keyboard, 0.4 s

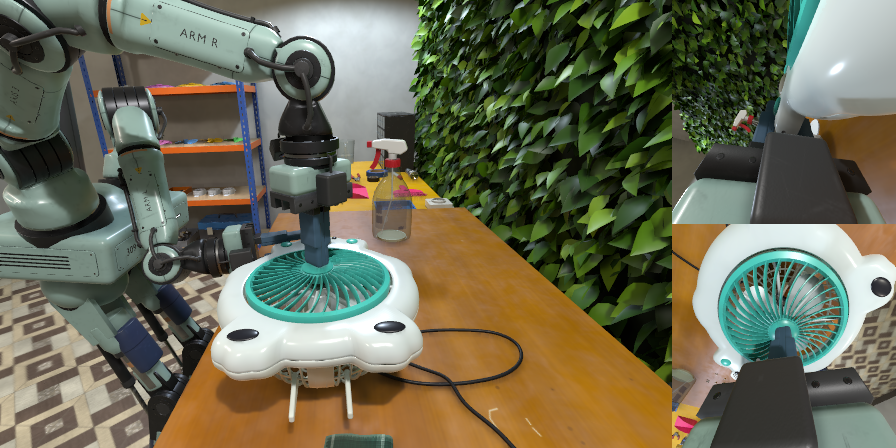R -33 194 424, 0 100 0, -72 0 -70, 0. L -76 243 576, 98 -5 17, 7 99 -10, 25. Camera 1111, -1 34 94, 100 4 0

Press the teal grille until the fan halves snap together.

R> r18 L> r5 x25
